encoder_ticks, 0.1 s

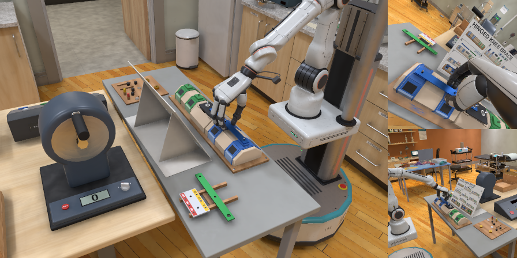R joints -13 -11 128 -22 29 14, 546 111 95, 3 0 -100, 100 6 3, 29, tips 21 41 176, 34 91 178, 9 91 178, -14 61 79, -31 60 72. Torso joints 321. Base. Camera 1107 1013 825, -34 -73 -59, -91 41 2
1898,1928,3503,1799,2380,2202,29,21,41,176,34,91,178,9,91,178,-14,61,79,-31,60,72,321,0,0,2048

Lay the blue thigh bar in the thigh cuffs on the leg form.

1886,1930,3477,1786,2410,2205,30,21,40,176,34,90,178,9,90,178,-14,60,80,-31,59,73,321,0,0,2048
